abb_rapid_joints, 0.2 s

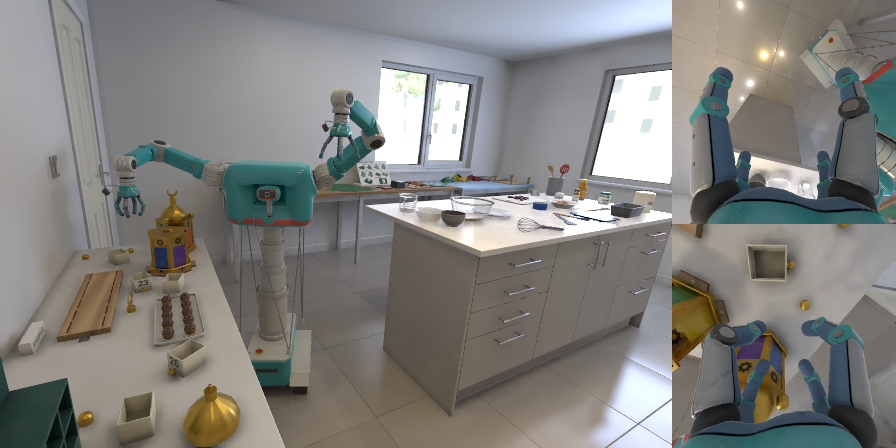R joints 87 128 -93 116 -75 81 -5, 252 -577 195, 0 0 -100, -99 -15 0, 55, tips 0 -34 124, 34 0 123, 0 34 124, -34 0 123. L joints 137 77 -95 88 -50 114 -47, 377 318 484, 0 0 -100, 0 -100 0, 126, tips 0 73 123, 73 0 123, 0 -73 123, -73 0 123. Torso joints 417. Base. Camera 1714 241 577, -96 5 -27, 4 100 4
T_ROB_R: MoveAbsJ [86.7,128.3,-92.8,116.3,-74.7,81.1,-5.0], vmax, fine, tool0;
T_ROB_R: g_MoveTo 55.4;
T_ROB_R: Set_thumb [0.0,-34.5,123.8];
T_ROB_R: Set_index [34.2,0.0,123.4];
T_ROB_R: Set_middle [0.0,34.3,123.7];
T_ROB_R: Set_ring [-33.8,0.0,123.3];
T_ROB_L: MoveAbsJ [137.2,77.0,-94.7,87.9,-50.4,113.7,-46.9], vmax, fine, tool0;
T_ROB_L: g_MoveTo 126.1;
T_ROB_L: Set_thumb [0.0,72.7,123.1];
T_ROB_L: Set_index [72.8,0.0,123.1];
T_ROB_L: Set_middle [0.0,-72.8,123.1];
T_ROB_L: Set_ring [-72.8,0.0,123.1];
Set_torso [416.6];
Set_base [0.0,0.0,0.0];

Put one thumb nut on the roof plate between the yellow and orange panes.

T_ROB_R: MoveAbsJ [86.3,129.6,-101.9,113.9,-77.4,74.0,-10.8], vmax, fine, tool0;
T_ROB_R: g_MoveTo 55.3;
T_ROB_R: Set_middle [0.0,34.6,123.6];
T_ROB_R: Set_ring [-33.5,0.0,123.2];
T_ROB_L: MoveAbsJ [137.2,77.0,-94.7,88.0,-50.4,113.6,-46.9], vmax, fine, tool0;
